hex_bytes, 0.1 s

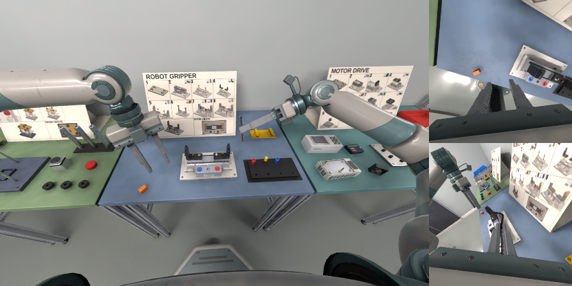R 106 357 395, -86 52 -5, 31 58 76, 5. L -190 400 272, 16 98 -14, 84 -6 55, 50. Base. Camera 524, 0 74 67, 100 0 0

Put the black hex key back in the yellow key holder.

8238DA7CA7557C3A78FFF8717318827FE7B97649CF800800800
